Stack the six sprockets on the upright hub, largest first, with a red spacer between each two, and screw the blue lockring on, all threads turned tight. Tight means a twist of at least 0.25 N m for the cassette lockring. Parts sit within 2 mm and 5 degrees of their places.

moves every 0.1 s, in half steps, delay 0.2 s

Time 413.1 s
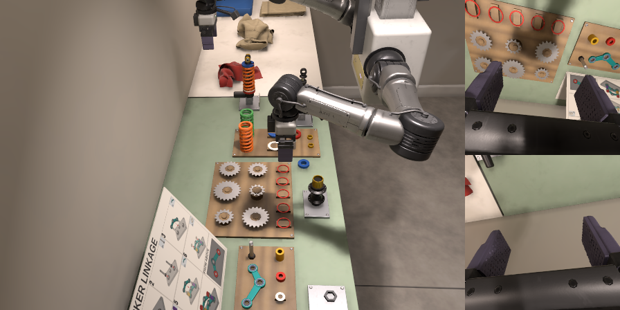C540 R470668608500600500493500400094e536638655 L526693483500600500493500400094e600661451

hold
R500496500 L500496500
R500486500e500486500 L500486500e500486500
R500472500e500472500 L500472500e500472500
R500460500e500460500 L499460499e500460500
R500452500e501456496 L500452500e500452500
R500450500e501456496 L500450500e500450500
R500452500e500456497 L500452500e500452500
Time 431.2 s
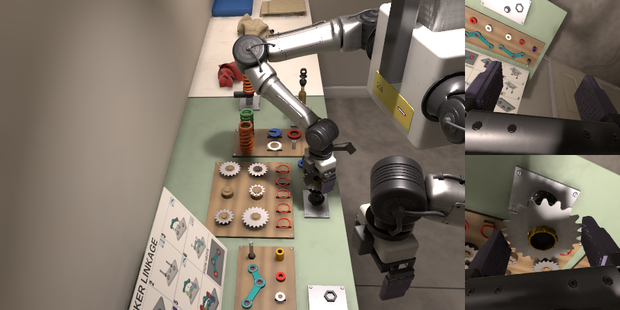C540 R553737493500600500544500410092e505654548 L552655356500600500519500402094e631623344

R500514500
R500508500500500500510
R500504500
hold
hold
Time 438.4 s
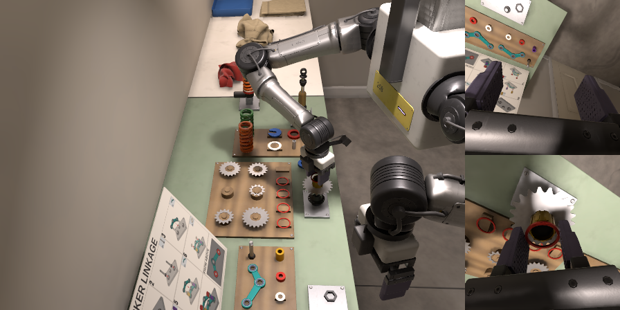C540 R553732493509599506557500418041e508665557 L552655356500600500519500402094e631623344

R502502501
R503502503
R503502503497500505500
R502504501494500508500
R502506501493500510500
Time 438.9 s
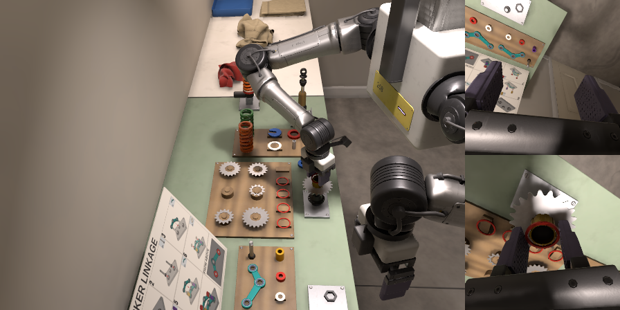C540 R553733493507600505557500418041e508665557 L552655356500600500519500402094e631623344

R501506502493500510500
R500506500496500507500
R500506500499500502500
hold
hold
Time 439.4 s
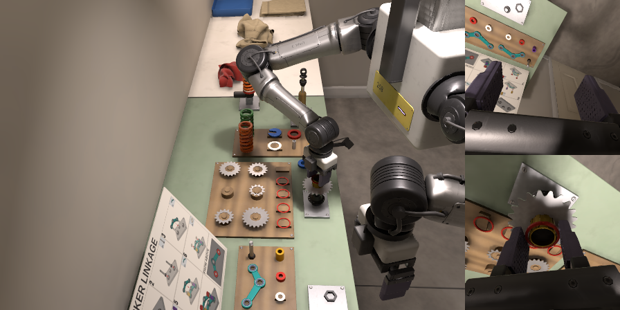C540 R553734493500600500557500418041e508667558 L552655356500600500519500402094e631623344

hold
R498510501
R498520501
R500522500
R500516500
R499512498
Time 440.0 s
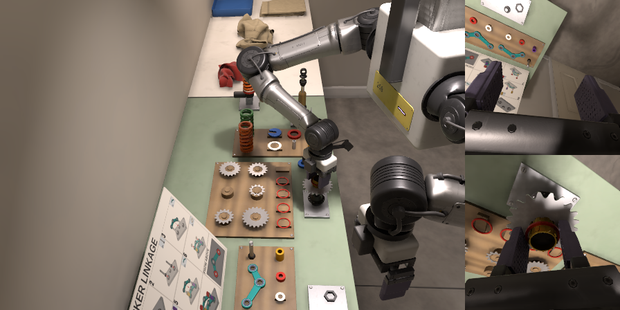C540 R553737493500600500557500418041e509669558 L552655356500600500519500402094e631623344

R500508500500500500510
R500504500500500500508
hold
hold
hold
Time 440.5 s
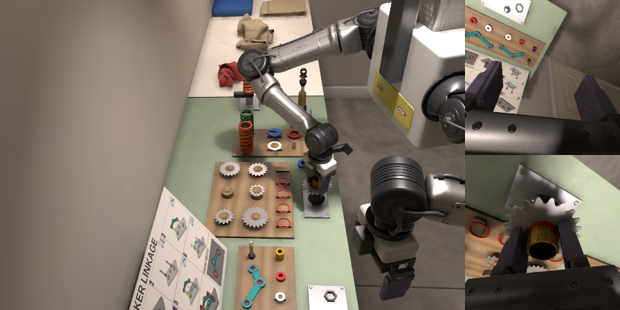C540 R553739493500600500557500418049e509670558 L552655356500600500519500402094e631623344

hold
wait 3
R500492500500500500540
R500482500500500500540
R500462500500500500540
R496448499500500500540
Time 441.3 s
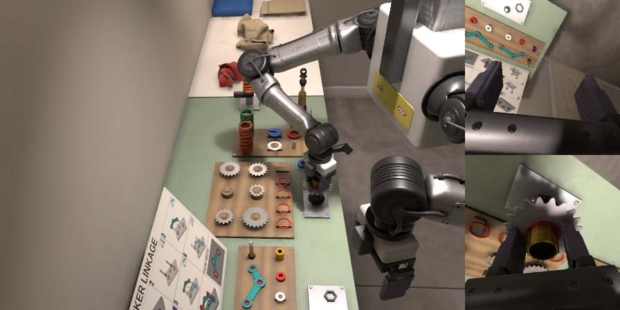C540 R553738493500600500557500418049e509669558 L552655356500600500519500402094e631623344

R479446493500502500534
R456456486500504500500
R430476474500504500500
R409492468500504500500e493466504
R399506467500506500500
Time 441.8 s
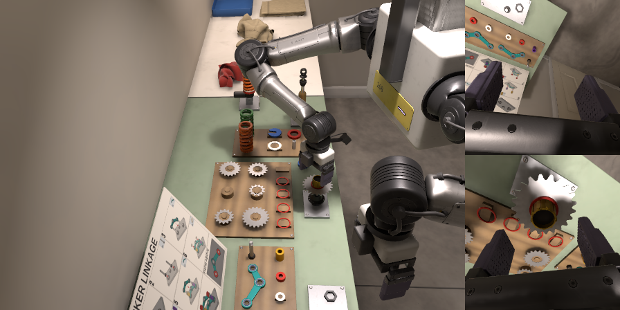C540 R547727491500600500556500417092e507659559 L552655356500600500519500402094e631623344

R396512466500506500500
R399520467500506500500
R401528466
R408544468499504502500
R417558472499506502500
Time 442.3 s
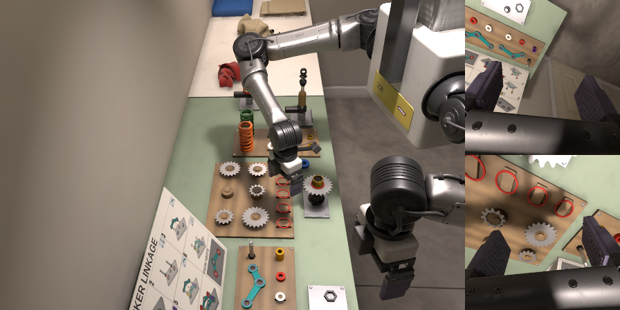C540 R521729482501600500552500414094e506657557 L552655356500600500519500402094e631623344

R436572479501506502500
R456574484500504500500
R476566490
R489550497501502502500
R498536499
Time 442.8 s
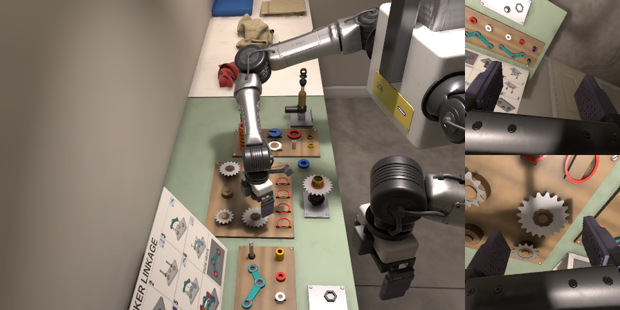C540 R504747476501600500548500412094e508666550 L552655356500600500519500402094e631623344

R502524499
R500512500
hold
hold
hold
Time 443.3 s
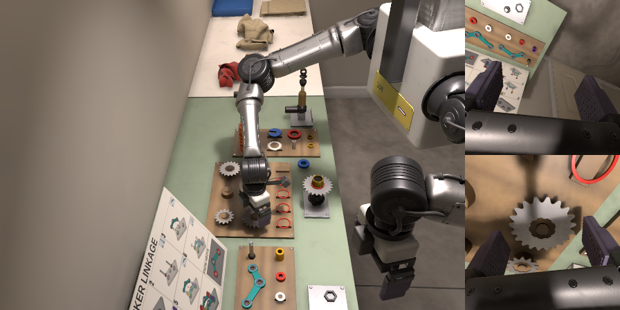C540 R503752476500600501548501412094e509670549 L552655356500600500519500402094e631623344

R500506500
R500512500
R502516499498500499500
R502514499
R498512501500500500500
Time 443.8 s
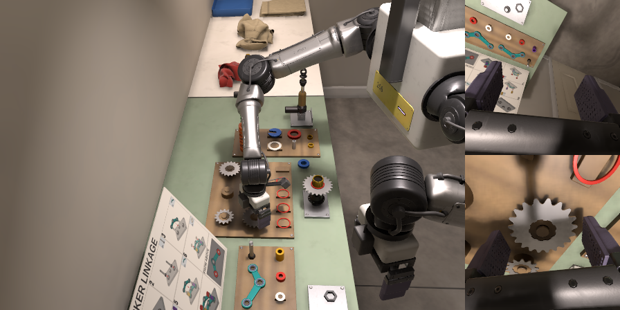C540 R503755476500600500548499412094e510671549 L552655356500600500519500402094e631623344

R498508501
hold
hold
R500500500500500500479
hold
hold
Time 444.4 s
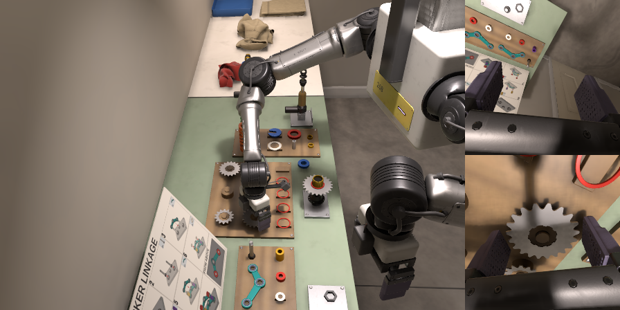C540 R503756476500600500548500412094e510672548 L552655356500600500519500402094e631623344

hold
hold
hold
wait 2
R500492500
R502480499500498500500
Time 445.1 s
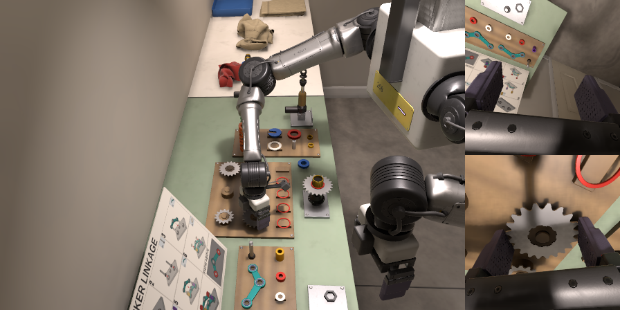C540 R503756476500600500548500412084e510672548 L552655356500600500519500402094e631623344

R504460501500496500500
R509444504501494498500
R526428509503490495500
R544420516503486495500
R567426522503486497500
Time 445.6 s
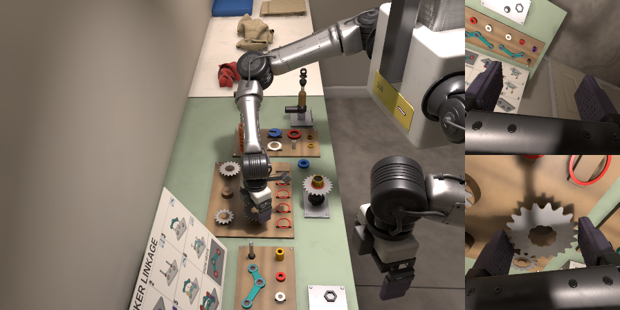C540 R506745477502600501552500415084e508665551 L552655356500600500519500402094e631623344

R583440528503486495500
R596456530503486495500
R599470534505486494500e497482511
R602482535505486494500
R601488533505486494500
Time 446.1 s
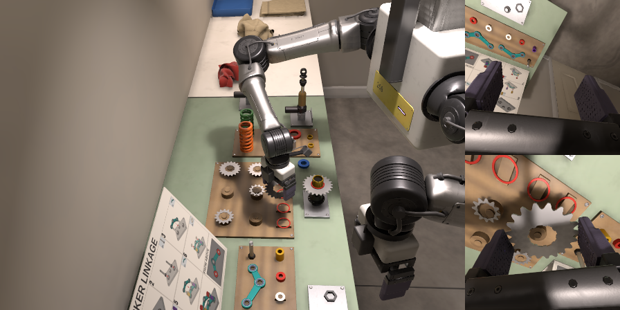C540 R527730484504600503562500422084e506657557 L552655356500600500519500402094e631623344

R599494532503488495500
R587500527503488497500
R567506522503490497500
R544510514501494498500
R523514508501496498500
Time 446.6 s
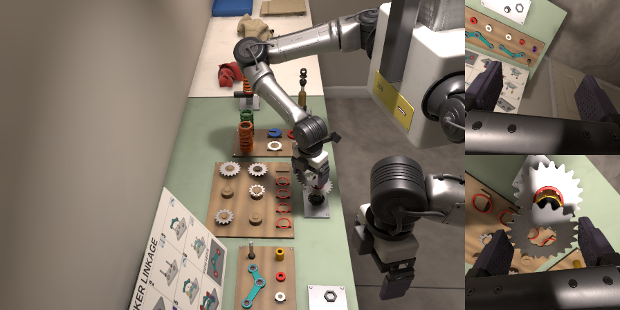C540 R550729492507600507571500429084e506660556 L552655356500600500519500402094e631623344

R509516504
hold
hold
R500500500
hold
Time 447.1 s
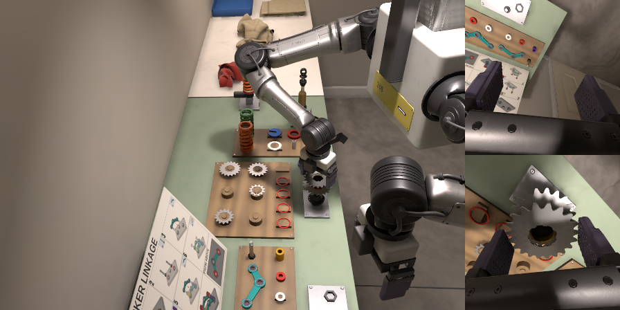C540 R553732493508599508572500430084e507662555 L552655356500600500519500402094e631623344

hold
R500504500
R500506500
R500506500
R500504500
R502502501
R504502505499500502500
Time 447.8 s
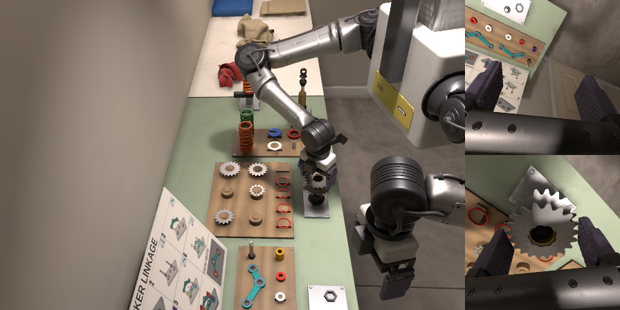C540 R553733493508599508572500430084e507663555 L552655356500600500519500402094e631623344

R503502503497500503500
R502502501493500506500
R502504501490500509500
R501506502490500509500
R500506500493500506500
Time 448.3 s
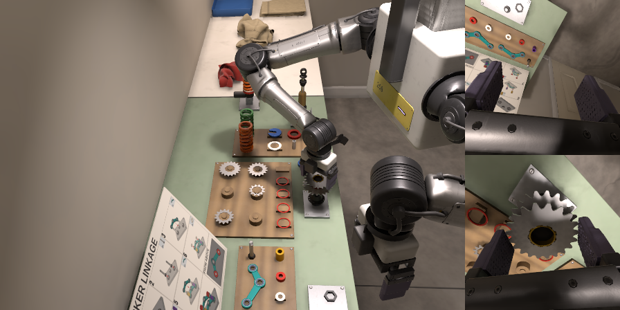C540 R553734493503600503572500430084e508664556 L552655356500600500519500402094e631623344

R500506500
hold
hold
hold
R500508500
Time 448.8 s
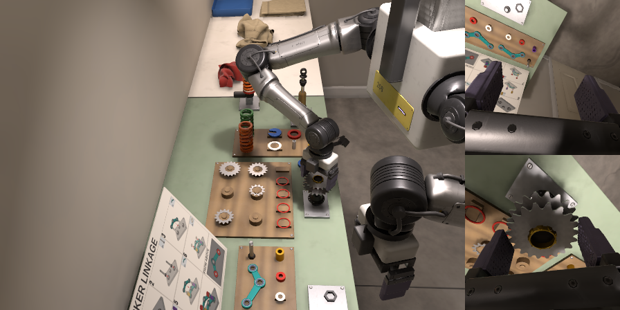C540 R553735493500600500572500430084e508665557 L552655356500600500519500402094e631623344

R500516500
R500518500
R499512498
R499510498
R500506500500500500510
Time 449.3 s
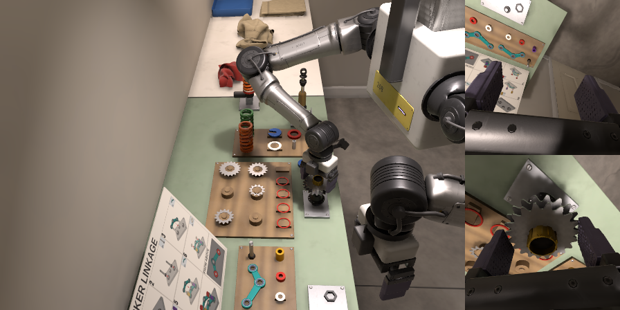C540 R553738493500600500572500430084e509667557 L552655356500600500519500402094e631623344

R500504500500500500508
hold
hold
hold
hold
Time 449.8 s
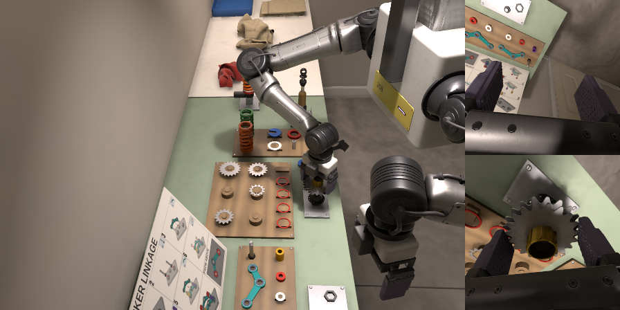C540 R553739493500600500572500430091e509668557 L552655356500600500519500402094e631623344

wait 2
R500492500
R500482500500500500462
R500466500
R497456503
R487456514
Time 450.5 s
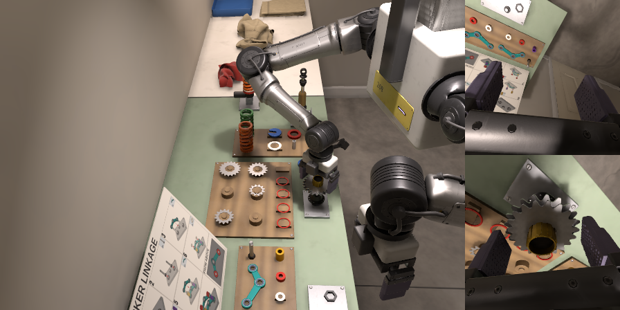C540 R553735493500600500572500430092e508666557 L552655356500600500519500402094e631623344

R472466527500498500500
R451484547
R437502562500496500500
R431518570
R430532566500498500500
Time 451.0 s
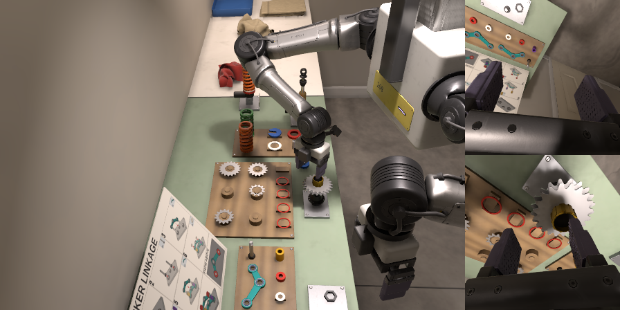C540 R544729502500600500573500432054e508657570 L552655356500600500519500402094e631623344

R438550560500498500500e520496563
R448566550500496500500
R462574536
R478574523
R489562512501498502500
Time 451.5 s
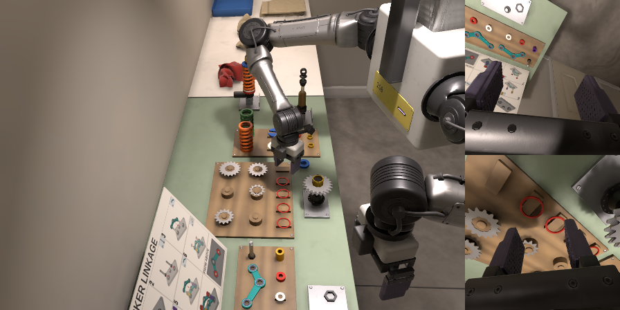C540 R529744516500600500575499434054e512657586 L552655356500600500519500402094e631623344

R495544504
R498530501
R500520500
hold
R500504500
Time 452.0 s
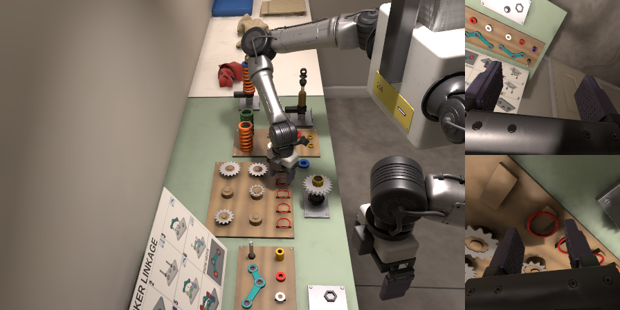C540 R528754517500600500575500434054e514664585 L552655356500600500519500402094e631623344

hold
R500500500
hold
R500504500
R500510500
R500516500
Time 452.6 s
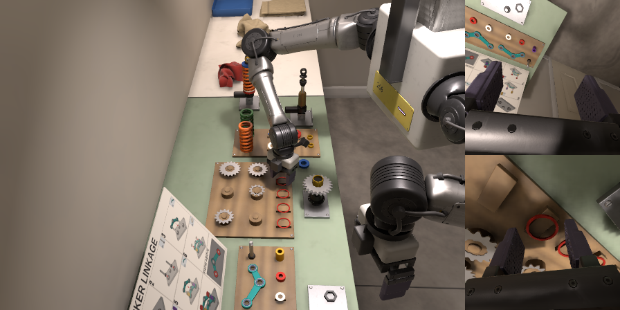C540 R528755517500600500575500434054e514664585 L552655356500600500519500402094e631623344

R500514500499500498500
R500512500
R500508500
hold
hold
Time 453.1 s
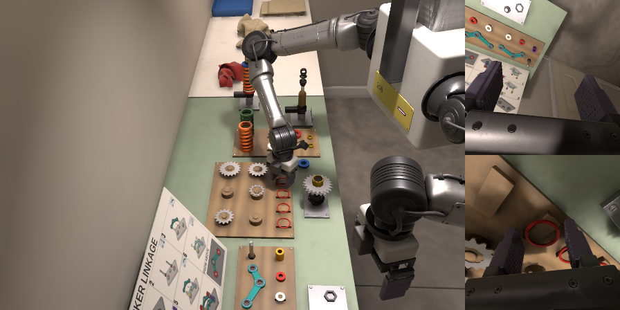C540 R528758517500600499575499434054e514666584 L552655356500600500519500402094e631623344

R500500500500500500477
hold
hold
hold
hold
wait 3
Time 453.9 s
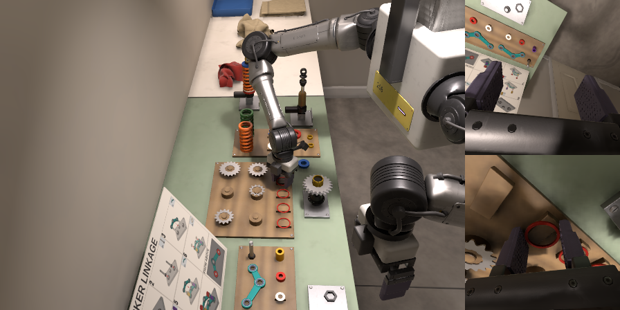C540 R528758517500600499575499434041e514666584 L552655356500600500519500402094e631623344

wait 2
R500492500
R500482500
R502464499502500499500
R503448497504500499500
R511428488503500497500
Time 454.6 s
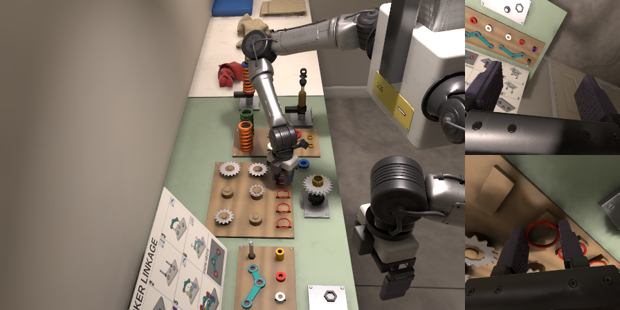C540 R528753517501600500575500434041e514664585 L552655356500600500519500402094e631623344

R523416479505500496500
R538418464505500496500e478458467
R550430450505500494500
R561446437505500494500
R566464433505500494500
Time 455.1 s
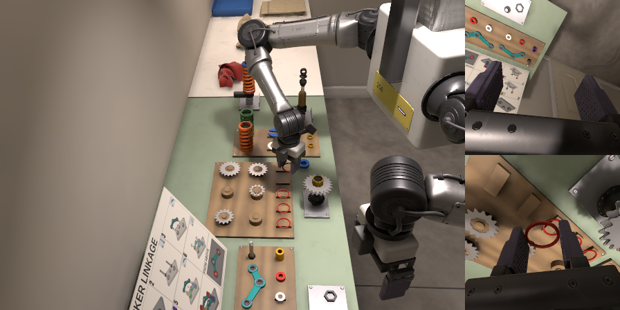C540 R535735510503600504575500434041e509654579 L552655356500600500519500402094e631623344

R564480434503498497500
R558492442503500497500
R545500456503500497500
R532504468
R518508482
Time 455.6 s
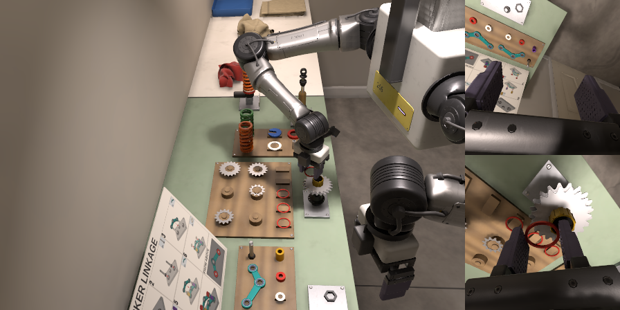C540 R551730495507599508575500434041e506658557 L552655356500600500519500402094e631623344

R508512491
hold
R500504500
hold
hold
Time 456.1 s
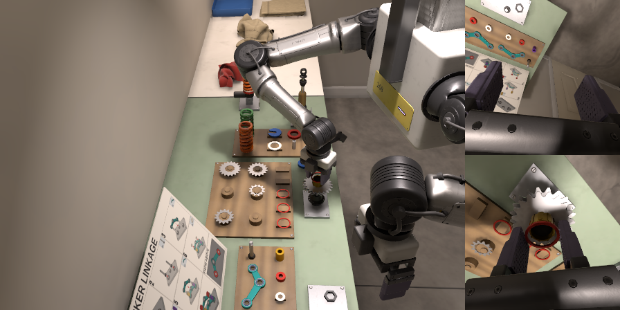C540 R553731493507599508575500434041e507661554 L552655356500600500519500402094e631623344

R500502500
R500506500
R500506500
R501504502
R503502503
R504502505
R503502503497500503500
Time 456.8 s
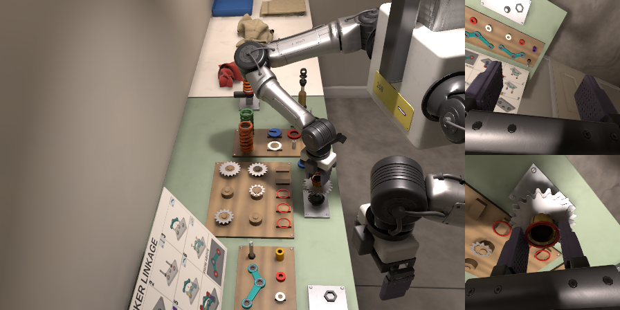C540 R553733493507599508575500434041e507661554 L552655356500600500519500402094e631623344

R501504502493500506500
R501506502492500507500
R500506500490500509500
R500506500493500506500
R499506498
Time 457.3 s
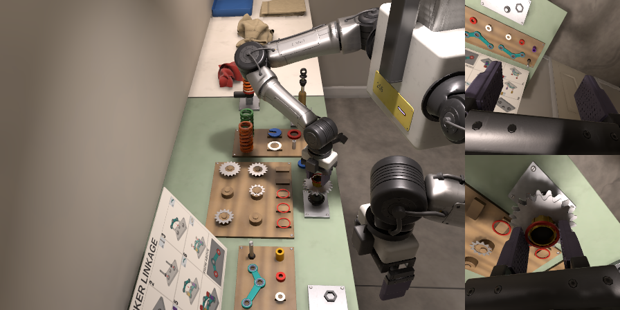C540 R553733493502600502575500434041e507663556 L552655356500600500519500402094e631623344

hold
hold
hold
R500506500
R500514500
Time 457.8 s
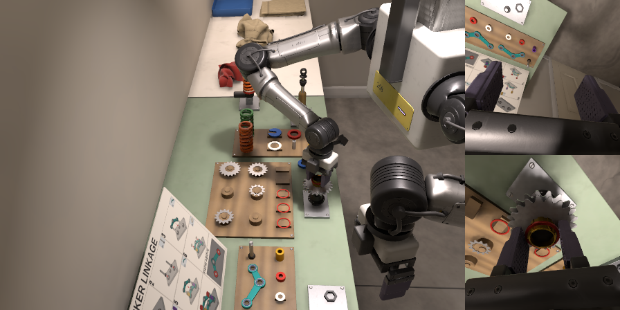C540 R553734493500600500575500434041e507663556 L552655356500600500519500402094e631623344

R500516500
R500512500
R500510500
R500508500500500500510
R500504500500500500509
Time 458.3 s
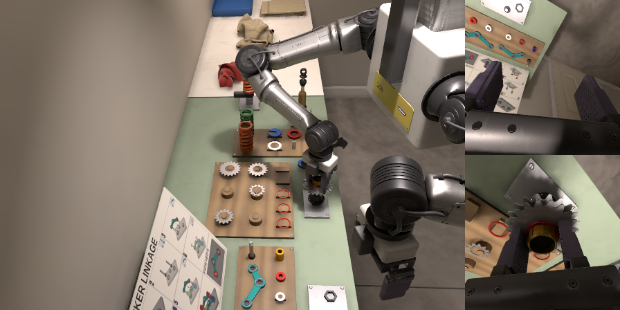C540 R553737493500600500575500434041e508665556 L552655356500600500519500402094e631623344

hold
hold
hold
hold
hold
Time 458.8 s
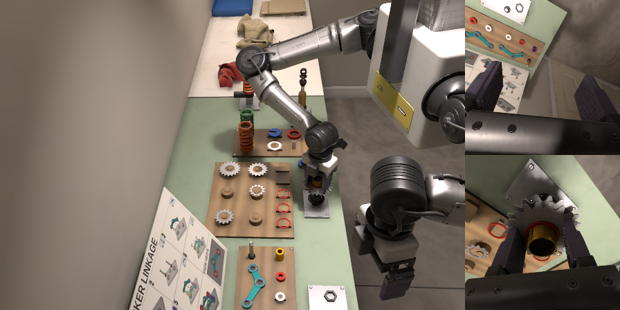C540 R553738493500600500575500434050e508666556 L552655356500600500519500402094e631623344

hold
R500492500500500500538
R500480500
R498464501
R493452504500502500500
R470452517500506500500
R445462533500508500500
R422478546500508500500e502452580
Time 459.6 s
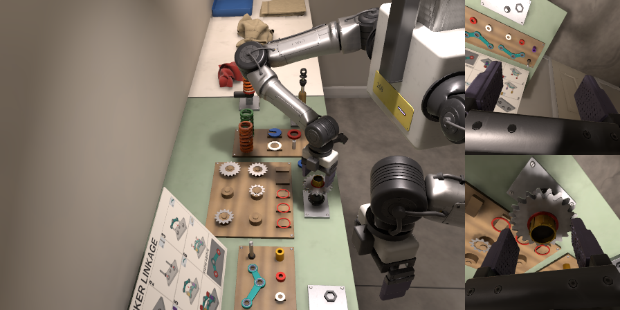C540 R551729494500600500574500433082e506659559 L552655356500600500519500402094e631623344

R411494553500510500500e509454587
R406502556500510500500e515464589
R404504557500510500500
R404506557500510500500
R404508557500510500500
